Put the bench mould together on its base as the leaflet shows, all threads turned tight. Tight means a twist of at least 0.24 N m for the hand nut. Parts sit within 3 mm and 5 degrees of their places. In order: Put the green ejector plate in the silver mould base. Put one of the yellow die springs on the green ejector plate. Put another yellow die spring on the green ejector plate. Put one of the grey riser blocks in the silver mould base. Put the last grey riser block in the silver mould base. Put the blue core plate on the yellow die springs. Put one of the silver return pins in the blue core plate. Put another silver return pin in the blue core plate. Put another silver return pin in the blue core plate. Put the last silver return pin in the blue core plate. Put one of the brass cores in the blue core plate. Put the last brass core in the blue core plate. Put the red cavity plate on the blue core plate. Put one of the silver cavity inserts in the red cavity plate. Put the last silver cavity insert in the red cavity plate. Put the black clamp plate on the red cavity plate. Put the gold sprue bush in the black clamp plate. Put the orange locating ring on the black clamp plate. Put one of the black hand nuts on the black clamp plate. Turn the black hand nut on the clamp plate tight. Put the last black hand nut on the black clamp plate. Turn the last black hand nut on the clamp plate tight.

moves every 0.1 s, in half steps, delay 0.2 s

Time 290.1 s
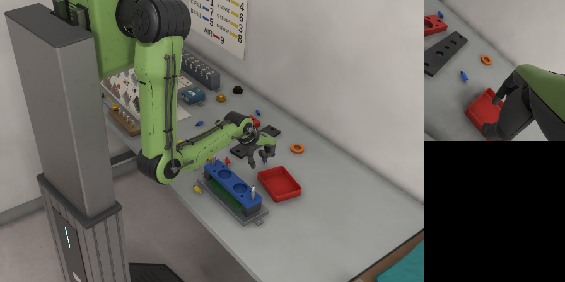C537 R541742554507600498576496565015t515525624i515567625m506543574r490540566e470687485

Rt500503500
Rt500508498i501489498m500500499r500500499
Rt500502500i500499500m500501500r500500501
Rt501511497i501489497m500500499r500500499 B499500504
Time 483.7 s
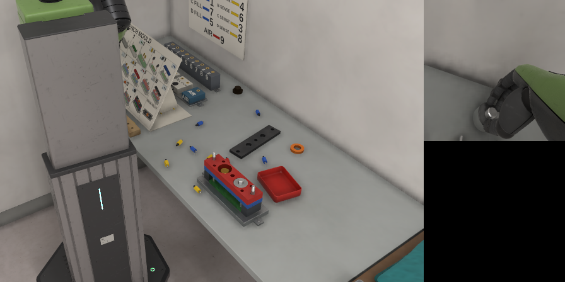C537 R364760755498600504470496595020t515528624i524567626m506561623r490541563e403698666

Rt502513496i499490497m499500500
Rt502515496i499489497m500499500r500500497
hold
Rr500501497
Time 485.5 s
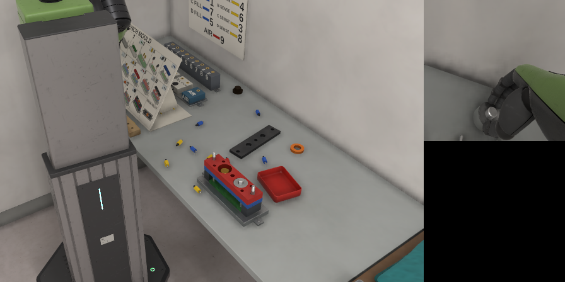C537 R364760755498600504470496595031t515523625i524570625m506569625r490540565e403698666

R500500503497500500500t500501499
hold
Rt500511500i500492500m500492500
R500498500500500500500t500511500i500488500m500489500
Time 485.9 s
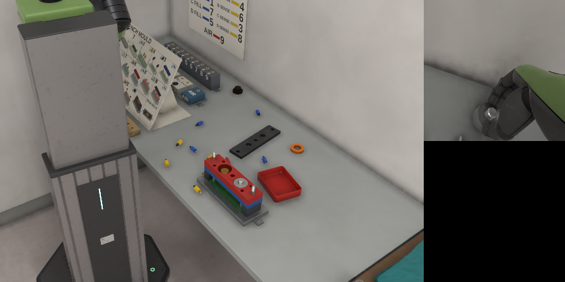C537 R364760756499600502470497595031t515523624i524570625m506569625r490540566e403696667

Rt500511500i500488500m500489500
Rt501503499i499499499m500501500
R500502500t501507497i499500498m500501498r500501498
Rt501508497r500500497
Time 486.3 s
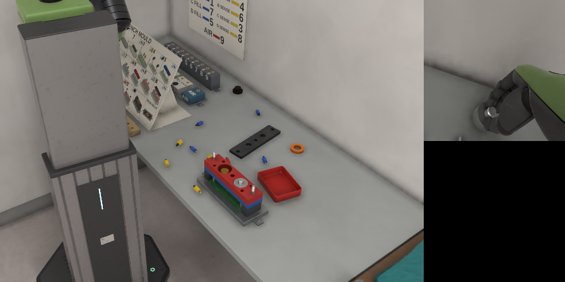C537 R364760756499600502470497595016t515530625i524561626m507561626r490540566e403696667

Rt501513496i499493498m499494498
Rt501513497i499491499m499493499r500500497
Rt501514496m500493498r500500497
Rt502516496i499492498m500493498
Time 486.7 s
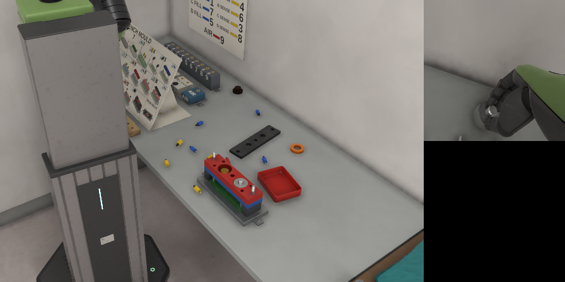C537 R364760756499600502470497595015t515531624i524562625m506561625r490540562e403696667

Rt502518495i499492498r500500497
Rt502519494i499491497
R500498500
R500482500m500493497r500501498
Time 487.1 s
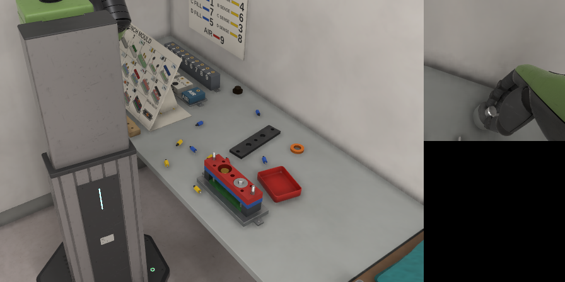C537 R364760756499600502470497595015t515531625i524562626m506560625r490540559e403696667

R500460500
R503436503500502500500i498490497m500493497r500501498
R505418503502502499500
R511410507502502499500
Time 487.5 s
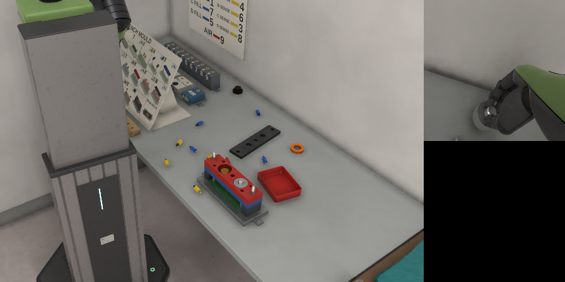C537 R365752756499600502471498596009t515535623i525560625m506559625r490541557e404698666

R519410510503504497500r500501499
R530410520505504496500
R539418525503504495500
R544436528504504492500
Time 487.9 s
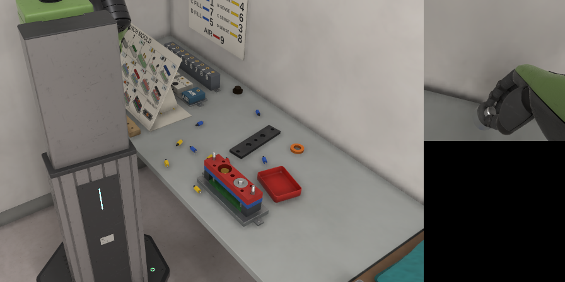C537 R369733759501600505473496596009t515535624i525560626m506558624r490542556e406697668

R547454528505504493500
R541476523503504495500
R532492520503502495500
R517500511
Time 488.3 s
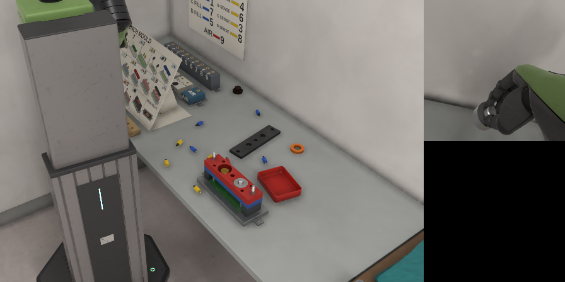C537 R379723765507599508476494597009t515535624i525560626m506558624r490542556e410692672

hold
hold
hold
R502494499
R500480500e502484499
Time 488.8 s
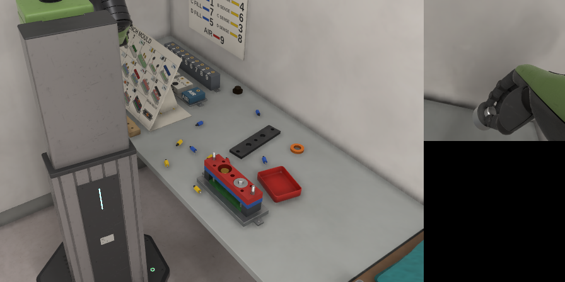C537 R381723766508599508476494597009t515535624i525560626m506558624r490542556e411692673

R500464500e500466500
R499454498e500458500
R500456497e500460500
R499464498e502462499
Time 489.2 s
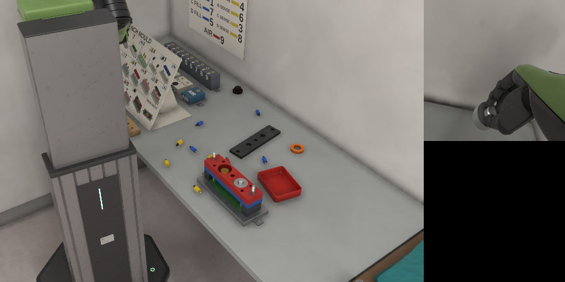C537 R381716766508599508476494597009t515535624i525560626m506558624r490542556e411686673

R500482500e500476497
R500496500
hold
hold
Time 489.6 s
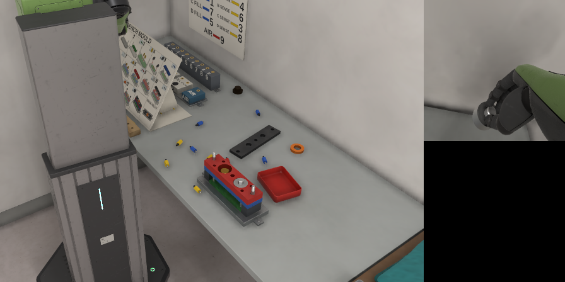C537 R381712766508599508476494597009t515535624i525560626m506558624r490542556e411680673

hold
hold
B498500496
B492500488
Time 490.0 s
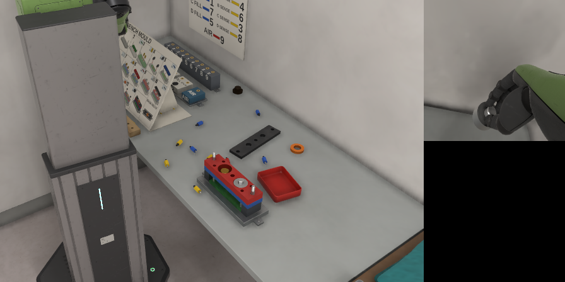C537 R381712766508599508476494597009t515535624i525560626m506558624r490542556e411680673

B486500477
R506494495 B480501467
B474501457
B468501450
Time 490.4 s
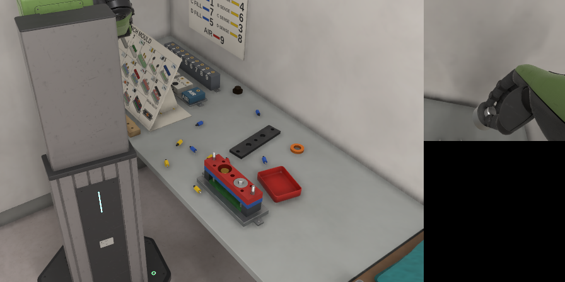C537 R396712762508599508482494598009t515535624i525560626m506558624r490542556e420680667

R500498497501500501500 B463502442
B460502435
B456503430
B454503426
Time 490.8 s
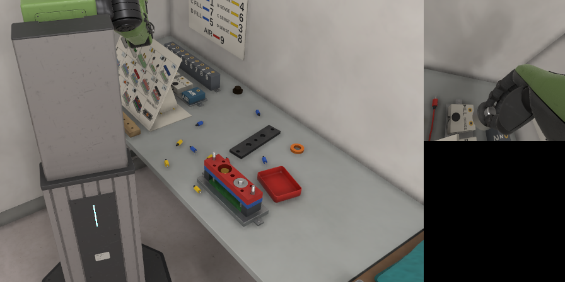C537 R441712742510599506502493600009t515535624i525560626m506558624r490542556e443681647

R499496497 B452504422
R499496497500500500500 B451504421
B450504422
B451504424
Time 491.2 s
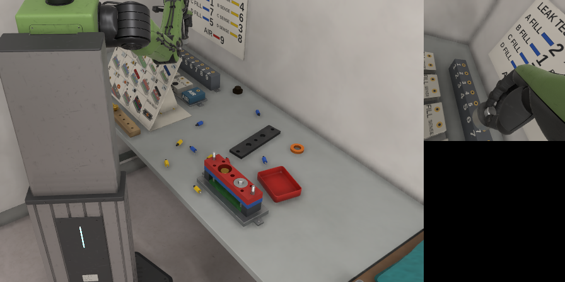C537 R484712711511599504523493597009t515535624i525560626m506558624r490542556e468681614

B453503426
Rt503514495r500501500 B456503430
B459503434
R498498502 B463503440
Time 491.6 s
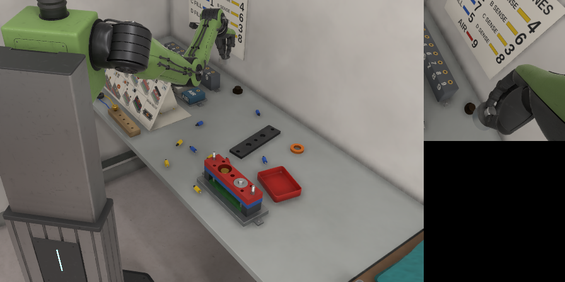C537 R525712663511599501547493588009t515535624i525560626m506558624r490543556e483681577

B467502449
B472502458
R498500504 B478501466
B485501475
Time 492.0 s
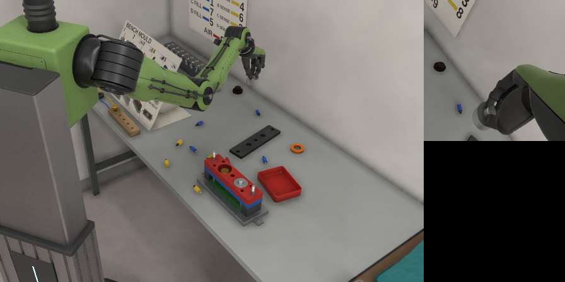C537 R543711629511599500560493580009t516535624i525560626m506558624r490543556e489681549

R498500504 B491501485
R498500506 B496501492
hold
hold
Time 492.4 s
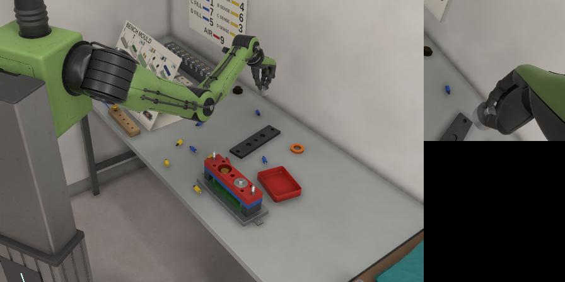C537 R546712621511599500563493578009t516535624i525560626m506558624r490543556e490681541

hold
hold
R500498498
hold
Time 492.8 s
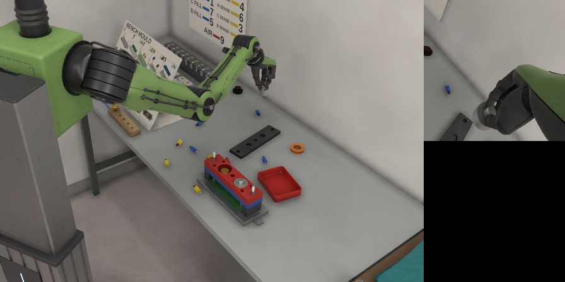C537 R546712621511599499563493578009t516535624i525560626m506558624r490543556e490681541

hold
R498498498 B500500500
R491492484500502500500
R482488467500506500500t501514496i497489496m500495498
R471490447500510502500
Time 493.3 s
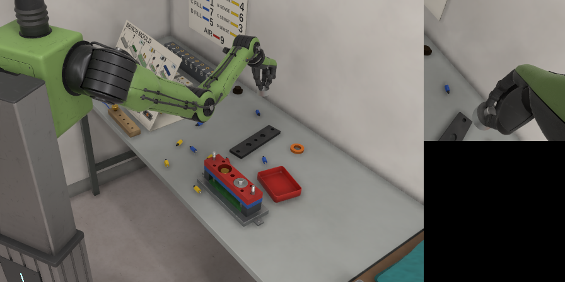C537 R546711620511599499563493577009t516535624i525560626m506558624r490543556e490682539

R462494430500512502500
R458500418500514502500
R454504412500514502500
R451506410500514502500
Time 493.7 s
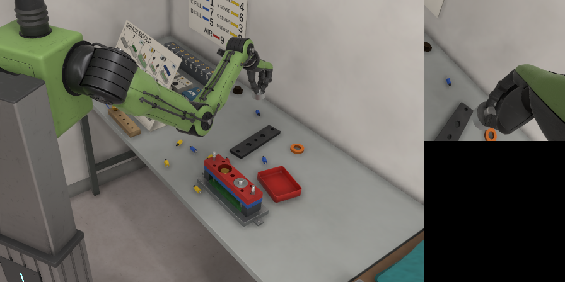C537 R539710608510599499568493573009t515535624i524560626m506558625r490543556e488693528

R454508412500516504500
R454512412500516504500
R454514412500514502500
R454518412500514502500
